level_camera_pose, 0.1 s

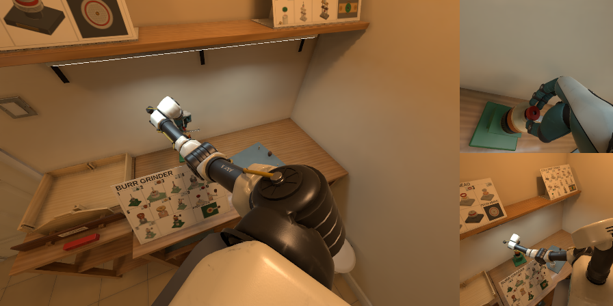R -260 550 667, 0 100 0, 3 0 100, 25, tips 14 26 124, 24 66 125, 6 67 125, -9 40 61, -22 40 54. Base. Head -55 49. Camera 773, 0 75 66, 100 0 0
R435637417500600500503500600025t500500500i500500500m500500500r500500500l500500500 B500500500 E500500

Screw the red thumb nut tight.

R435637417500600500463500593027i500502500m500501500r499500502l501499504
